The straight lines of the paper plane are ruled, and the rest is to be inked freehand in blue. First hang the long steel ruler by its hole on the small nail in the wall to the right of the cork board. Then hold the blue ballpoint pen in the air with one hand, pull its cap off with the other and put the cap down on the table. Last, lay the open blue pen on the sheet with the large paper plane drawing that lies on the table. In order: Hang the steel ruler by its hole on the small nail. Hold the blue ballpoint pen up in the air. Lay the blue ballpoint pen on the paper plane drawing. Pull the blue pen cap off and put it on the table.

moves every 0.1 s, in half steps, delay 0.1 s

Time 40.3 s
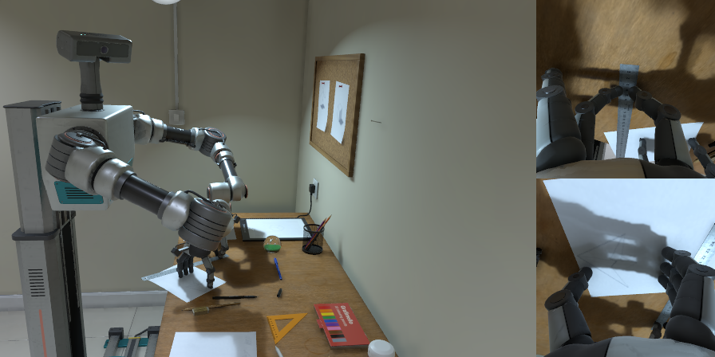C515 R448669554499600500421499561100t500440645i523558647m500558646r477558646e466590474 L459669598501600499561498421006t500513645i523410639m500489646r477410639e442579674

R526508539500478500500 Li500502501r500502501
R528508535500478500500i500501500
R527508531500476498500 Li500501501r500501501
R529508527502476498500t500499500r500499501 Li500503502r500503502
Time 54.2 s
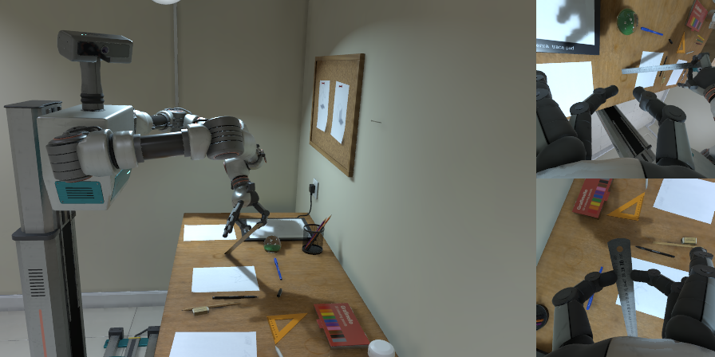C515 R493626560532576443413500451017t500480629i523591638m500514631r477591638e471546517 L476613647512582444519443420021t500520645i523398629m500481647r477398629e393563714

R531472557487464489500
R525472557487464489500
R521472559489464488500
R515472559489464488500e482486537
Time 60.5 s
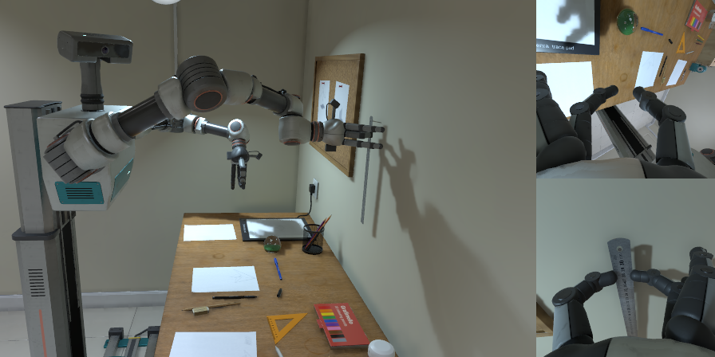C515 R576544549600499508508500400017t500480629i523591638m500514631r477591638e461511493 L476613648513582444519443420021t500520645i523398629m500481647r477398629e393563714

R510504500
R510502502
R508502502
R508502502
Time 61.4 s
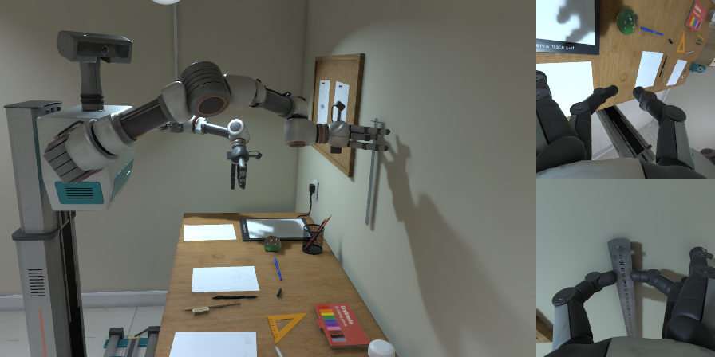C515 R580545550600499508508500400017t500479629i523591638m500514631r477591638e463514494 L476613647513582444519443420021t500520645i523398629m500481647r477398629e393563714

R500504500t500498500i500506496m500504499r500505496
Rt500493501i500510492m500511500r500510492
Rt500491500i500510492m500514500r500510492
Rt500492500r500507494
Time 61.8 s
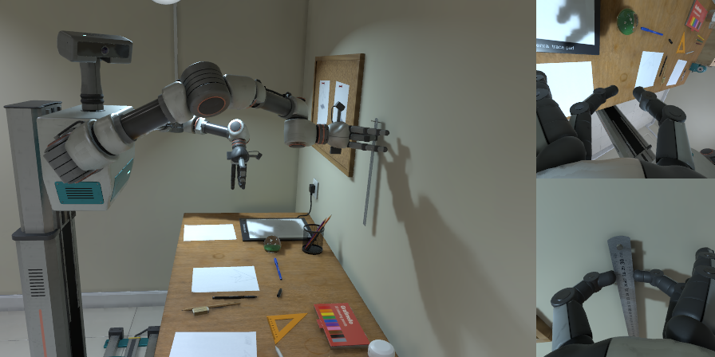C515 R580545550600499508508500400026t500476629i523597633m500520630r477597633e463514494 L476613647513582444519443420021t500520645i523398629m500481647r477398629e393563714

hold
hold
Rt500499500
hold
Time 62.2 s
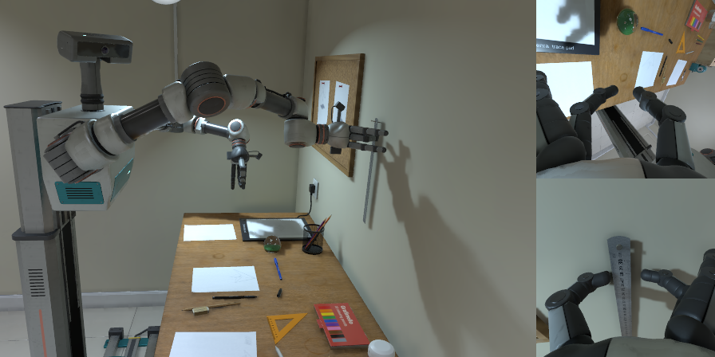C515 R580545550600499508508500400040t500470629i523602630m500528630r477602629e463514494 L476613647513582444519443420021t500520645i523398629m500481647r477398629e393563714

hold
hold
hold
hold
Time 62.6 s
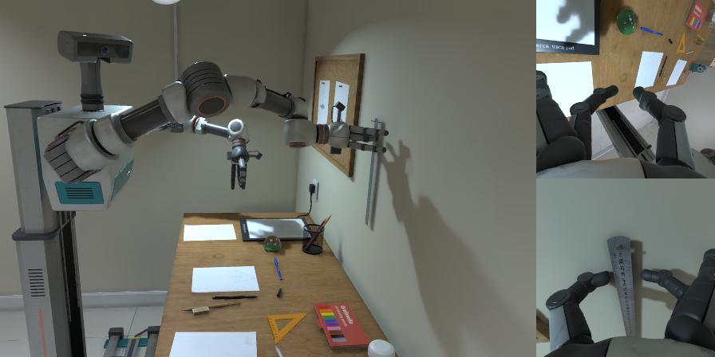C515 R580545550600499508508500400040t500470629i523602629m500528630r477602629e463514494 L476613647513582444519443420021t500520645i523398629m500481647r477398629e393563714

hold
R478500499
R454502496
R430504495498498502500e476462469
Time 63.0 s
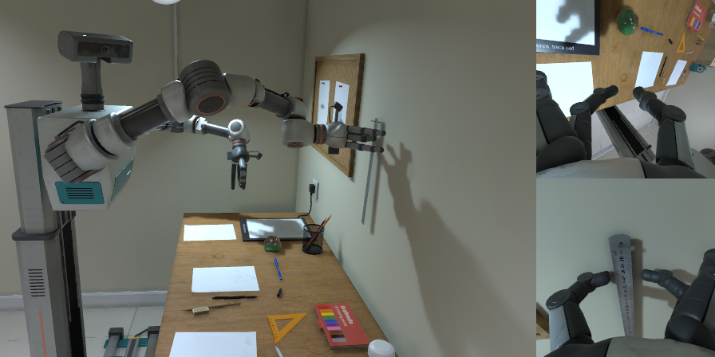C515 R577545550600499508508500400040t500470629i523602629m500528630r477602629e462513493 L476613648512582444519443420021t500520645i523398629m500481647r477398629e393563714

R416512496494496504500
R420530502486490511500e482478451
R438546509479482515500e490496448 L500500500
R458554510477480517500e496508454
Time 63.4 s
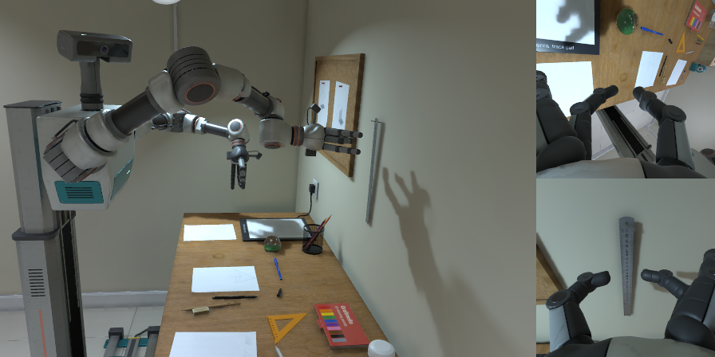C515 R560550550599505514514493401040t500470629i523602629m500528630r477602629e458507485 L476613648513582444519443420021t500520645i523398629m500481647r477398629e393563714

R469554514475480519500e502518458
R473554515475478519500e506524460
R473552515477478519500e506522468
R473552515477478519500e503514480
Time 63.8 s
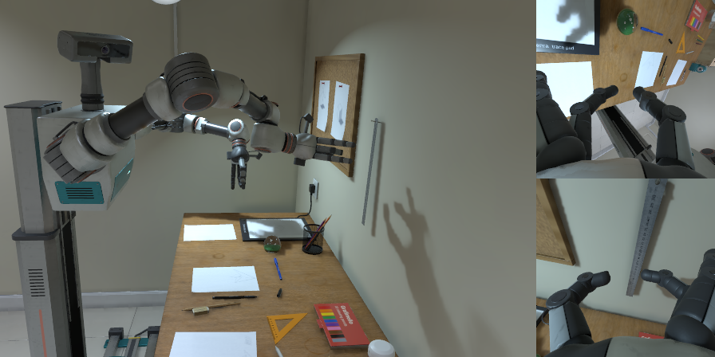C515 R552563553593524527533477408040t500470629i523602629m500528630r477602629e458511474 L476613647513582444519443420021t500520645i523398629m500481647r477398629e393563714

R475552515475478517500e503512486
R475552515475478517500e505516488
R475552515477480519500e504508496
R473554515477480519500e506508502
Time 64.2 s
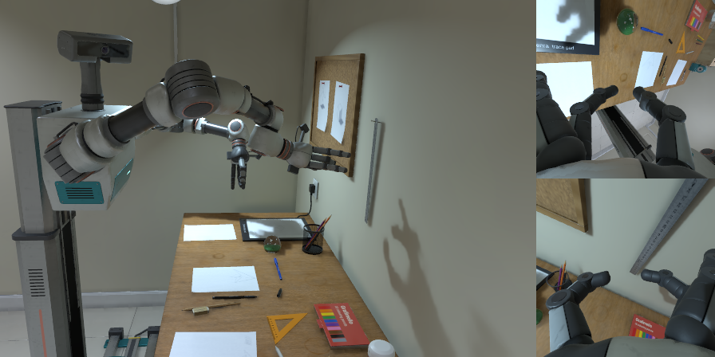C515 R546575557584542535550467420040t500470629i523602629m500528630r477602629e459513472 L476613647513582444519443420021t500520645i523398629m500481647r477398629e393563714

R473554517475478519500e508514500
R475552515475478519500e512526497
R475552515477478517500e516534495
R475552515477478517500e516528503
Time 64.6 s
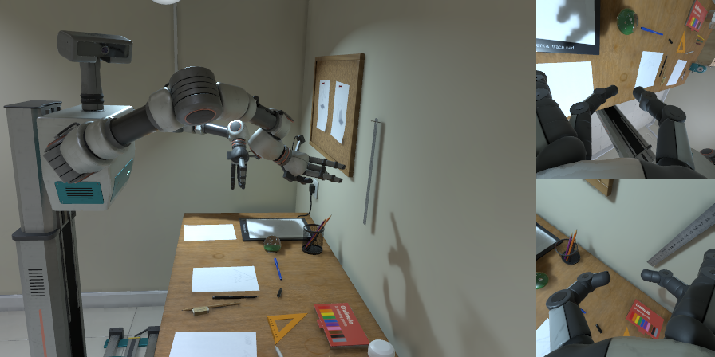C515 R541586560573557537564462434040t500470629i523602629m500528630r477602629e461517472 L476613647513582444519443420021t500520645i523398629m500481647r477398629e393563714

R473554515475478519500e515522513
R473554517475478519500
R475554519475480517500
R475554519477480517500
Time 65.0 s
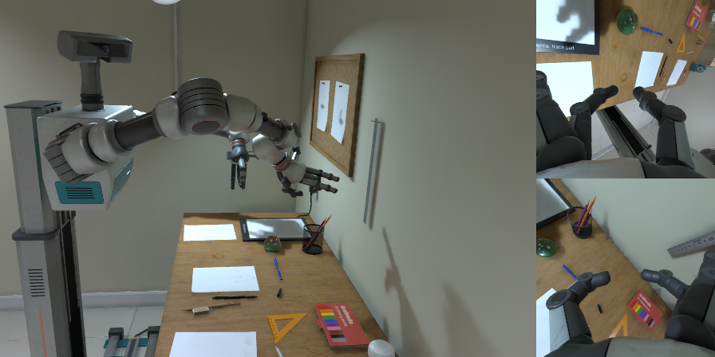C515 R535597563558573536579461452040t500470629i523602629m500528630r477602629e464522475 L476613647513582444519443420021t500520645i523398629m500481647r477398629e393563714

R473554517477478519500
R473554515475478519500
R475552517475478517500
R475552519477480517500
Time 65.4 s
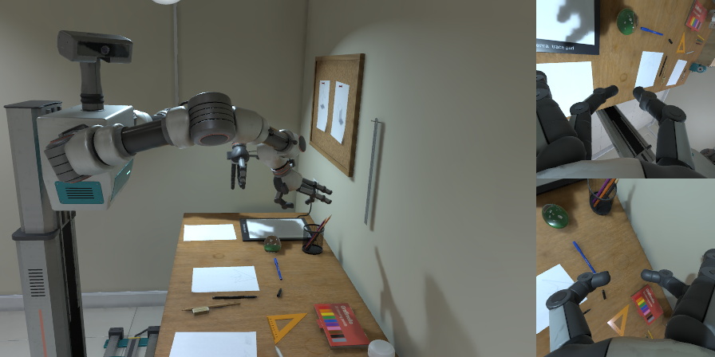C515 R528611567540587528591466475040t500470629i523602629m500528630r477602629e469531482 L476613647513582445519443420021t500520645i523398629m500481647r477398629e393563714

R473554519477480517500
R473554519475480517500
R475554517475480517500
R475558519477480517500
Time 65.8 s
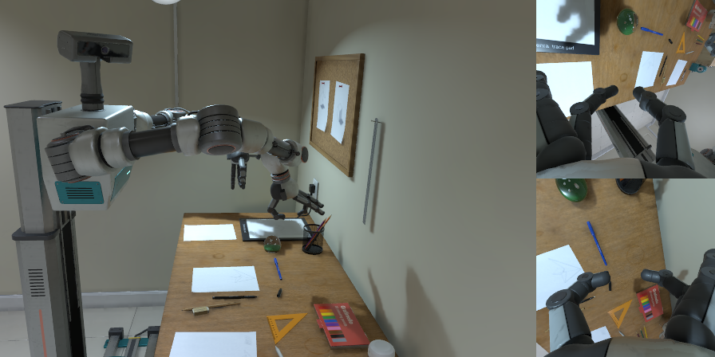C515 R523621571527595518596474493040t500470629i523602629m500528630r477602629e471537490 L476613647513582445519443420021t500520645i523398629m500481647r477398629e393563714

R475564517477480517500
R479578515479482515500e505548562
R483592513483486513500
R490598508490492506500
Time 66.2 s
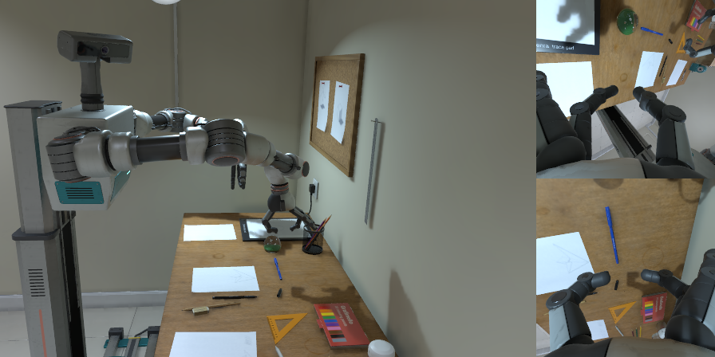C515 R517637574513599504599487510040t500470629i523602629m500528630r477602629e473547502 L476613647513582445519443420021t500520645i523398629m500481647r477398629e393563714

R496594504496496502500
R500574500
R500552498
R500530498
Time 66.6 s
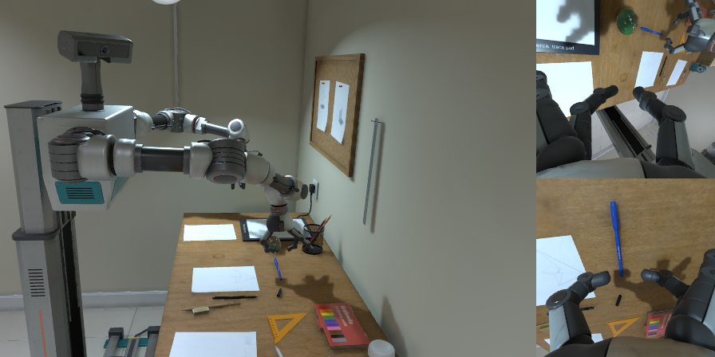C515 R516655575510599501599490513040t500470629i523602629m500528630r477602629e473560509 L476613647513582445519443420021t500520645i523398629m500481647r477398629e393563714

R500512500
hold
R500500500
hold
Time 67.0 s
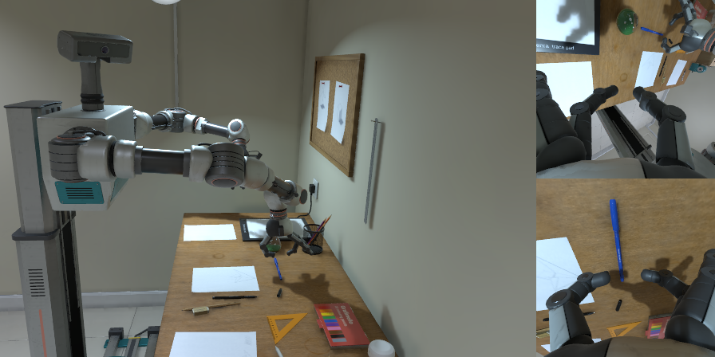C515 R516658575511599501599489513040t500470629i523602629m500528630r477602629e473563510 L476613647513582444519443420021t500520645i523398629m500481647r477398629e393563714

hold
hold
hold
hold
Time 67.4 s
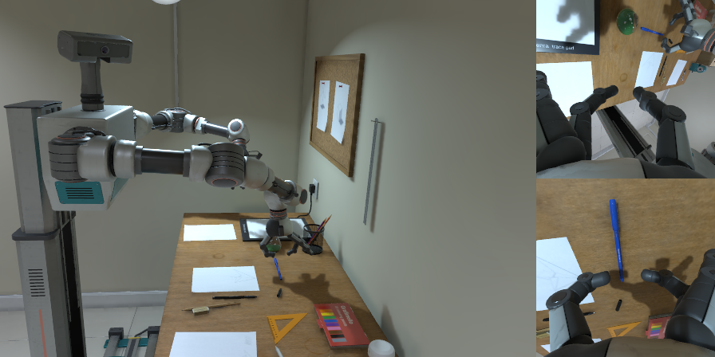C515 R516658575511599502599489513040t500470629i523602629m500528630r477602629e473563510 L476613647513582444519443420021t500520645i523398629m500481647r477398629e393563714

hold
Lt500509503m500491502
Lt500528506m500472505
Lt500544503m500455502
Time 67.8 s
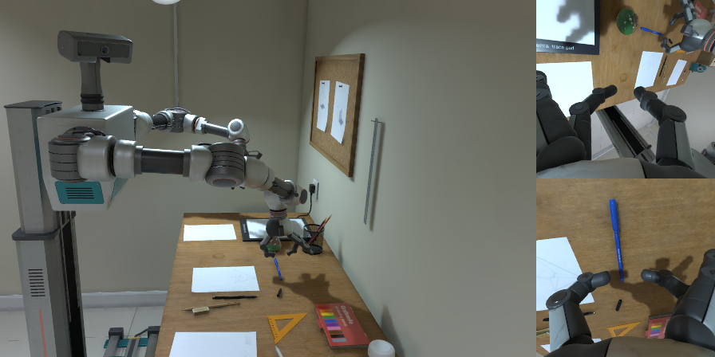C515 R516658575511599502599489513040t500470629i523602629m500528630r477602629e473563510 L476613647513582444519443420030t500524647i523398629m500477648r477398629e393563714

Lt500543498m500455497
Lt500533494
hold
Lt500510497m500495498
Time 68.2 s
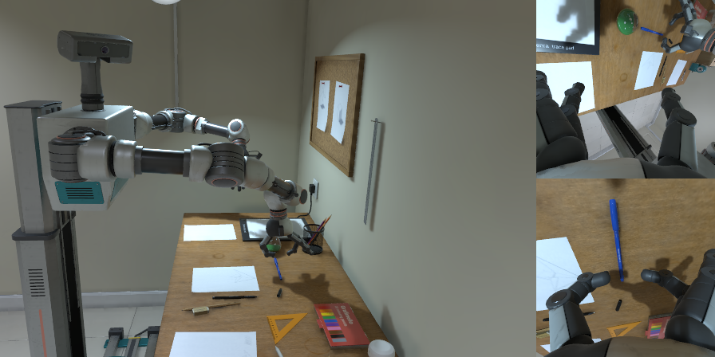C515 R516658575511599502599489513040t500470629i523602629m500528630r477602629e473563510 L476613647513582444519443420122t500569647i523398629m500429648r477398629e393563714

hold
R500502500t500503500m500498500 Lt500500499m500501499
R498518498t500506500m500495500 Lt500493500m500507500
R494538496 Lt500489500m500512500
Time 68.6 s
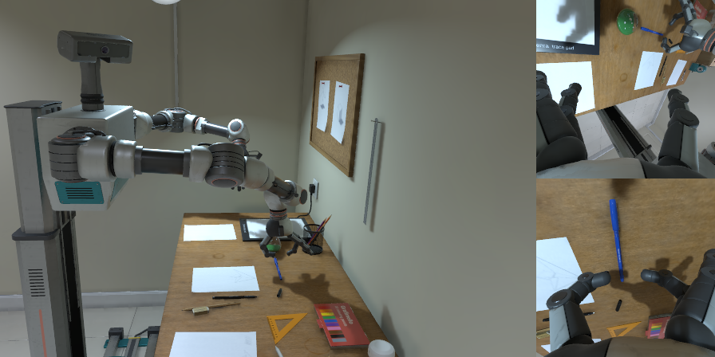C515 R516659575511599502599489513038t500472629i523602629m500527630r477602629e473563510 L476613647513582444519443420126t500573645i523398629m500428647r477398629e393563714

R494552496m500495500 Lt500489500m500511500
R494558496t500502500m500496500 Lt500491499m500511499
R496550498t500502500m500497500e494542504 Lt500493499m500511499
R498536500t500500499m500499500e494534502 Lt500495499m500511500
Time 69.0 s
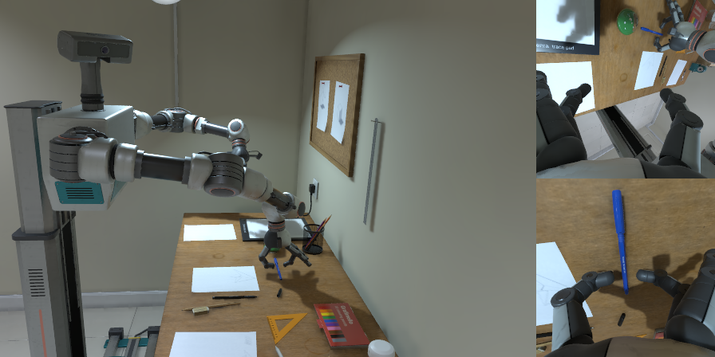C515 R515670574510599501599490513028t500476629i523602629m500521630r477602629e472570511 L476613647513582444519443420100t500561645i523398629m500443647r477398629e393563714

R500518500t500501499i500499501m500497499r500499501 Lt500494499m500513498
R500506500500502498500i500501500m500499500r500501500 Lt500493500m500513494
Rm500498499r500500501 Lt500492500m500513489
R502504500500500500500t500502500i500497503m500495498r500496503 Lt500491500m500513486
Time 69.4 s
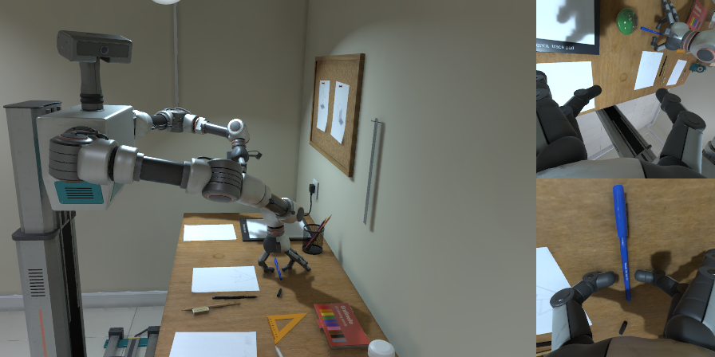C515 R515673574511599501599489512024t500477627i523603629m500519630r477603629e471574511 L476613647513582444519443420077t500554645i523398629m500460642r477398629e393563714

Rt500505499i500494505m500491496r500494505 Lt500491497m500511490
Rt500501501i500501499m500502501r500502498 Lt500490494m500510495
Rt500499502m500502502r500505495 Lt500490491m500509499
Rt500503502m500498503 Lt500490488m500505500
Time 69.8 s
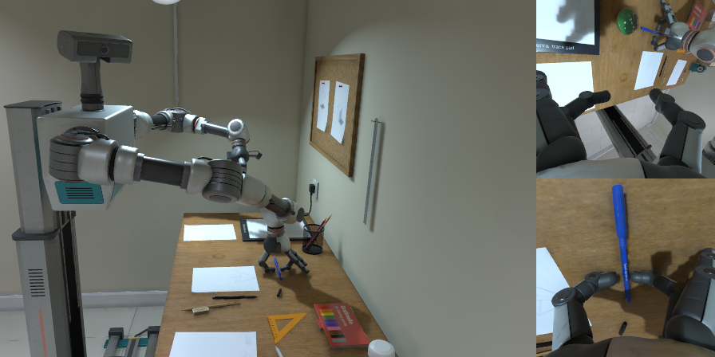C515 R515673574511599501599489512019t500480627i523601631m500517629r477598633e471574511 L476613647513582444519443420048t500541640i523398629m500475631r477398629e393563714

Rm500496501 Lt500489489m500504500
Rt500504501m500496500 Lt500491493
Rt500504501m500495500 Lt500493497
Rm500495500 Lt500494499
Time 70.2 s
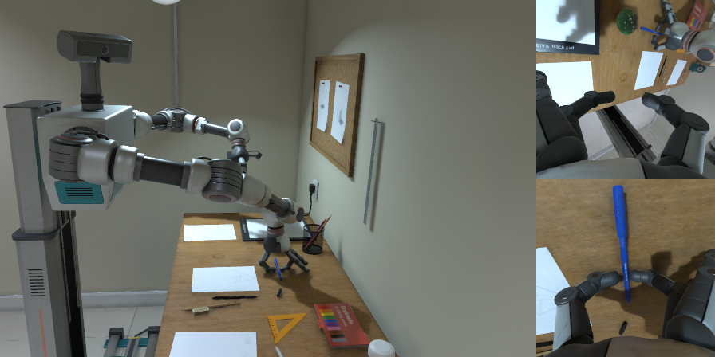C515 R515673574511599501599489512012t500483628i523602630m500513630r477598633e471574511 L476613647513582444519443420034t500530629i523398629m500479631r477398629e393563714

Rt500503501m500495500 Lt500494500
Rt500503501m500495500 Li500501501m500503499r500501501
Rt500503501m500495500 Lt500500501i500499500m500500499r500499500
Rt500499501m500499500 Lt500501500m500501500
Rt500501499i500499501m500497497r500503497 Lt500498500m500499501
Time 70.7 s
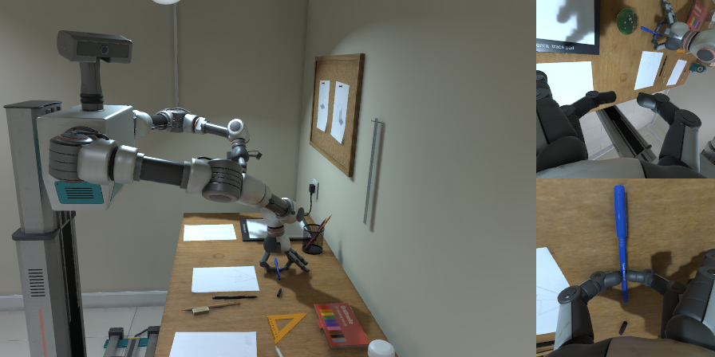C515 R515673574511599501599489512003t500487629i523602630m500507631r477598633e471574511 L476613647513582444519443420027t500525629i523397629m500480630r477397629e393563714

Ri500496504m500495496r500501499
Rt500503499i500494505r500499500 Lm500499500
Rm500495498r500499501
Ri500497502
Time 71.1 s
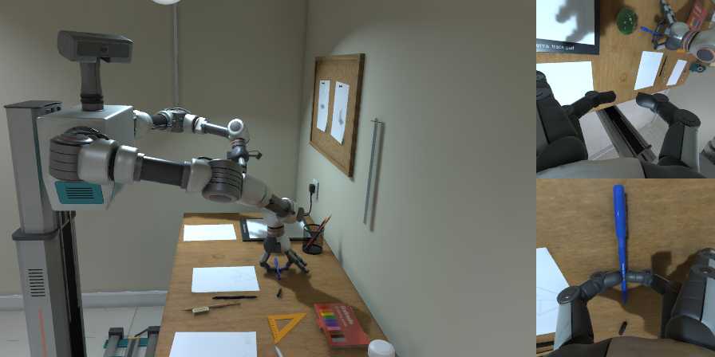C515 R515673574511599501599489512002t500487628i523597634m500507630r477595636e471574511 L476613647513582444519443420026t500523629i523397629m500479631r477397629e393563714

Rr500501499
hold
hold
R500494500i500504497r500498501 L504500490498500500500
